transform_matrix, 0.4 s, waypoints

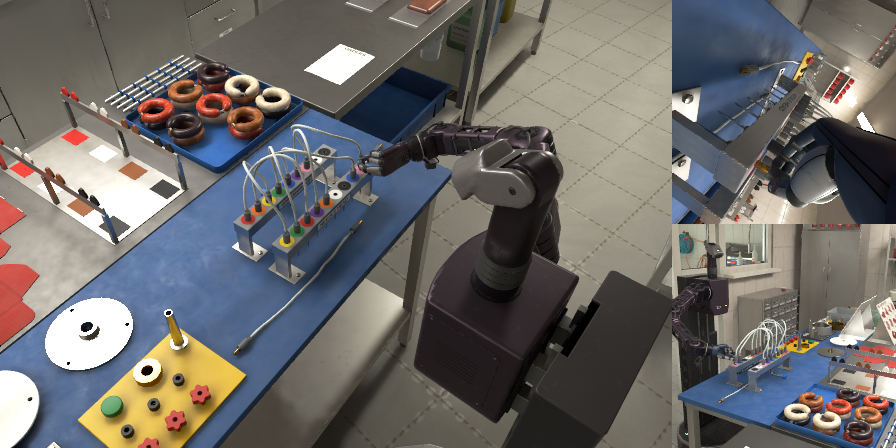R 552 -381 128, 94 18 -28, -20 98 -5, 10, tips 11 27 104, 18 49 106, 4 50 105, -9 36 47, -18 35 43. Base. Camera -90 512 1077, 43 -53 -73, -77 -64 0
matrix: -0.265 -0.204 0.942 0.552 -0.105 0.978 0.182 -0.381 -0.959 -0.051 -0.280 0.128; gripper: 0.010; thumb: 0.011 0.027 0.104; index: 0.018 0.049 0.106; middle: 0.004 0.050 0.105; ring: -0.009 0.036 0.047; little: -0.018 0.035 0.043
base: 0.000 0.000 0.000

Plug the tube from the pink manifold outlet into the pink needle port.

matrix: -0.266 -0.203 0.942 0.552 -0.104 0.978 0.182 -0.382 -0.958 -0.049 -0.282 0.136; gripper: 0.000; thumb: 0.016 0.053 0.093; index: 0.018 0.035 0.100; middle: 0.005 0.039 0.099; little: -0.018 0.035 0.042
